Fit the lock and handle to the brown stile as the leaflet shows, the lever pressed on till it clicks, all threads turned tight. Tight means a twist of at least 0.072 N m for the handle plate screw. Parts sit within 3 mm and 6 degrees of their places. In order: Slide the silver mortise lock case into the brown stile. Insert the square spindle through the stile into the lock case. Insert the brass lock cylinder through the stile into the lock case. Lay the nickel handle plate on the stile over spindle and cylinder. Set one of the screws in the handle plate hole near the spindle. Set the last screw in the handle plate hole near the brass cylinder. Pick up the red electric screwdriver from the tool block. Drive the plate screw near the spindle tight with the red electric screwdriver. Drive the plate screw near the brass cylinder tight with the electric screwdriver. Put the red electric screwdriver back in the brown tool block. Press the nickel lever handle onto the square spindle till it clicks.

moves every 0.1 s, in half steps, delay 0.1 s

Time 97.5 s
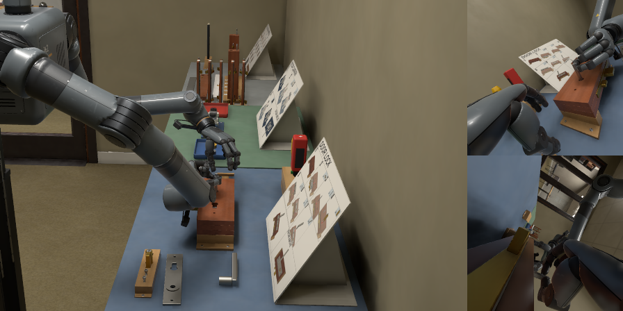C522 R494678653581511557444483581000t516532608i524551608m506545563r486543556e446607554 L498687691517593468426534558064t517494624i527413625m506413624r487460567e386644710

Rt503511495i499490492
hold
R501504498i499490493
R500502500
hold
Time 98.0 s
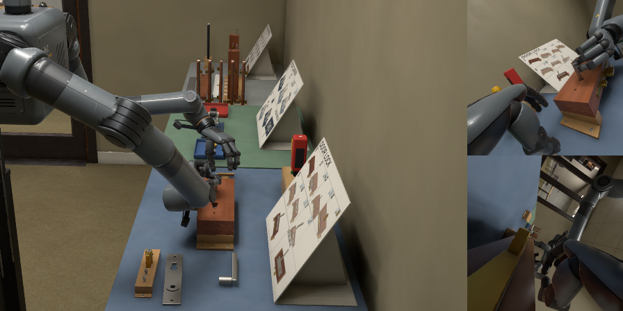C522 R494678653581511558444483581000t516532608i524551608m506545563r486543556e446607554 L498687691517593468426534558064t517494624i527413625m506413624r487460567e386644710

hold
R500502500
hold
R501502503
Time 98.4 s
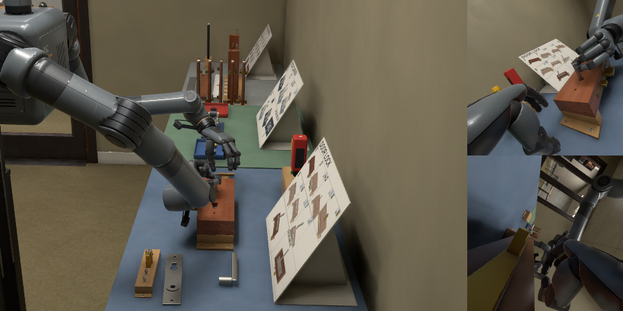C522 R494678653581511557445483581000t516532608i524551608m506545563r486543556e446607554 L498687691517593468426534558064t517494624i527413625m506413624r487460567e386644710

hold
hold
hold
Rt502505498i499495496
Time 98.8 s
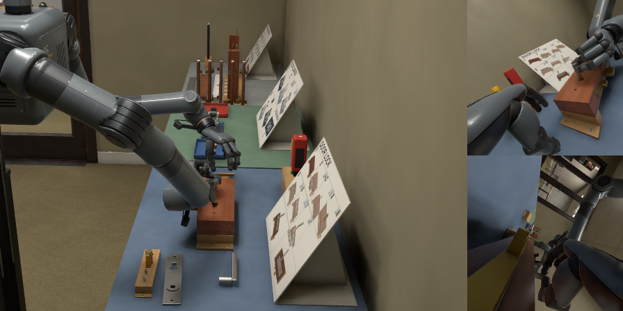C522 R494678653581511557445483581000t516532608i524551608m506545563r486543556e446607555 L498687691517593468426534558064t517494624i527413625m506413624r487460567e386644710

Rt501500500i500499500
Rt500499500i500501500
Rt500498500i500502500
Rt500497500i500503500
Rt500496500i500503500
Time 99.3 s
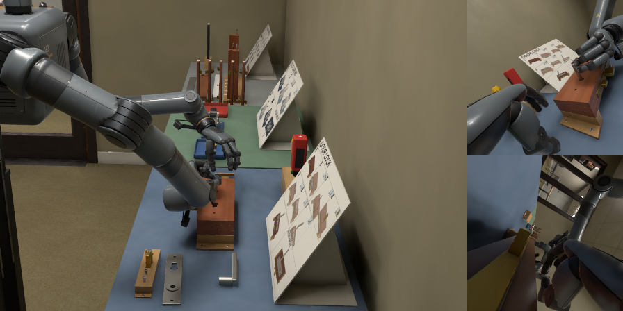C522 R494679653581511557445483581003t516530608i524553609m506545563r486543556e446607555 L498687691517593468426534558064t517494624i527413625m506413624r487460567e386644710

Rt500492500i501512500m500499505r500498504
Rt501490500i502515500m500500506r500497506
Rt501494500i501513500m500500506r500498507
Rt501499500m500500506r500499506
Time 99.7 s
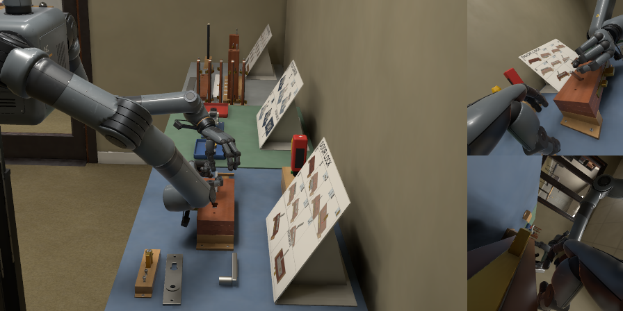C522 R494678653581511557445483581018t517521608i526568609m506545569r487541562e446607555 L498687691517593468426534558064t517494624i527413625m506413624r487460567e386644710

Rm500499505r500500505
Rm500499505
R494496494
R482490488
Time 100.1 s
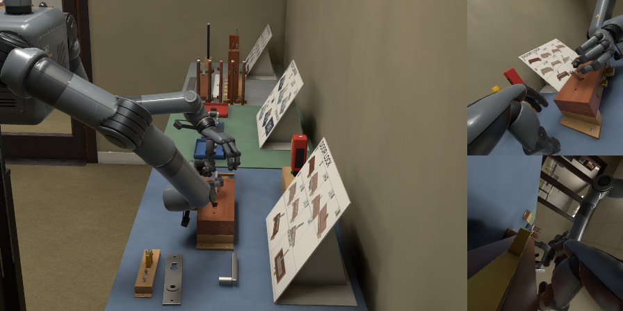C522 R493678653581511557444483581017t517523608i526569609m506544574r487541566e446607554 L498687691517593468426534558064t517494624i527413625m506413624r487460567e386644710

R474482481
R473476478
R474464481
R480448487
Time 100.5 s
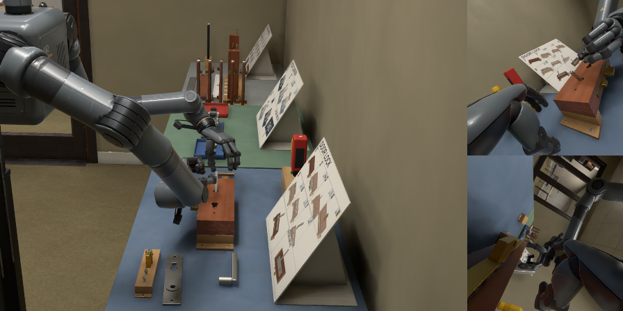C522 R487671648581511557445483582017t517523608i526569609m506544575r487541566e446603546 L498687691517593468426534558064t517494624i527413625m506413624r487460567e386644710

R485440490
R487440491
R490454493
R495478497
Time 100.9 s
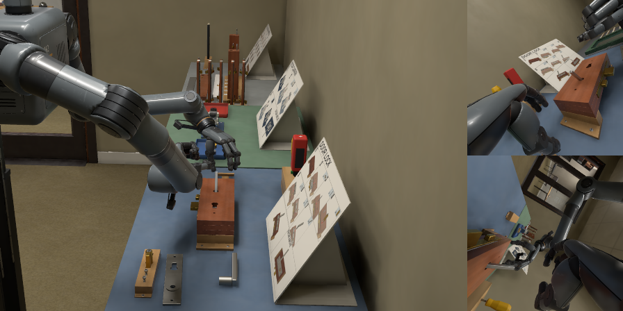C522 R485660646581511557445483582017t517523608i526569609m506544575r487541566e446595539 L498687691517593468426534558064t517494624i527413625m506413624r487460567e386644710

hold
hold
hold
hold
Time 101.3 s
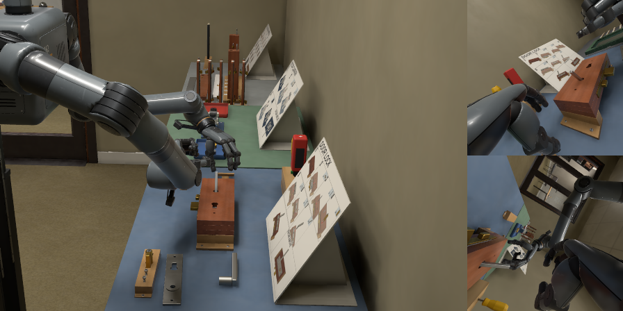C522 R485660647581511558444483581017t517523608i526569609m506544575r487541566e446594538 L498687691517593468426534558064t517494624i527413625m506413624r487460567e386644710

Rt500500501i500502502m500500501
Rt500495507i501509510m500501511
Rt500482515i502523516m500514533
Rt500473514i502530512m500544546
Rt500470507i502524505m500558538
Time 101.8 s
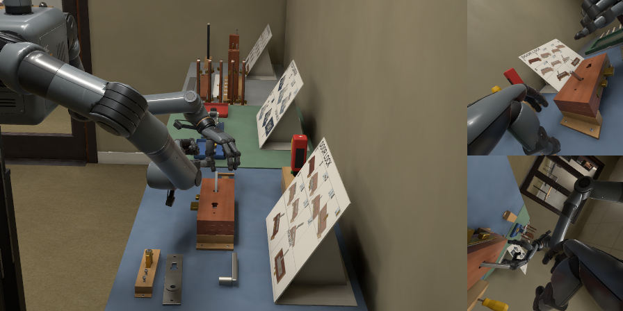C522 R485660647581510558444483581049t517508622i528591624m506555607r487541566e446594538 L498687691517593468426534558064t517494624i527413625m506413624r487460567e386644710

Rm500545517
Ri500505500m500524502
Rt500496499i500503499m500511499
Rm500507500
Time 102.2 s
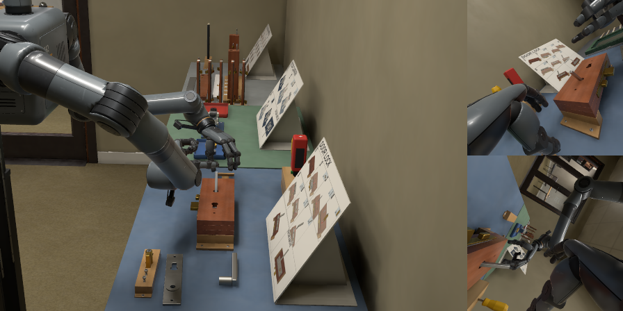C522 R485660647581510558444483581096t517487622i529603624m506604625r487541566e446594538 L498687691517593468426534558064t517494624i527413625m506413624r487460567e386644710

Ri500502499
hold
R503486499501502503500t500502501i500501500m500499500
R508462502500506504500t500507502i500499500m500496500r500500499
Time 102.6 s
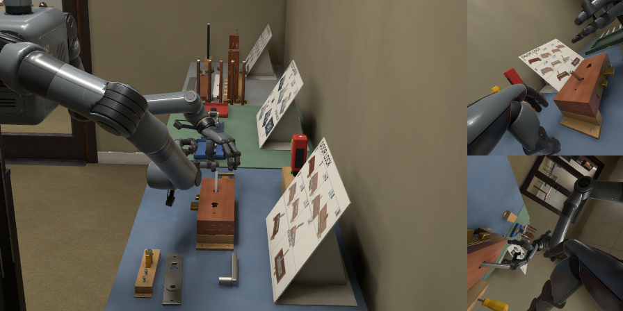C522 R485659646581511557445482582096t517487622i529602625m506607625r487541566e446594538 L498687691517593468426534558064t517494624i527413625m506413624r487460567e386644710

R518450505500512509500t500504501i500497500m500495500r500500501
R531452510503520515500t500508501i500495500m500491500e498486487
R541456513503528520500t500511501i499491500m500488500r500500501
R542456514502528522500t500513500i499489500m500488500
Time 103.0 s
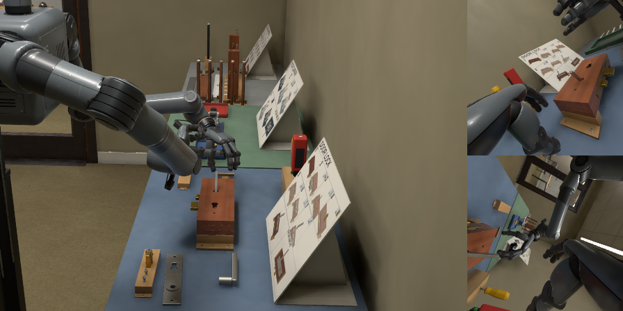C522 R493647648588522543463476590079t517499624i528594625m506595625r487541567e445591535 L498687691517593468426534558064t517494624i527413625m506413624r487460567e386644710

R542458511503528520500t500511500i499489500m500488500
R542460511503530520500t500510500i499490500m500490500e500510504
R534464512503530520500t500502500i499494500m500492500
R532468513501528519500t500511500m500496500r500500498
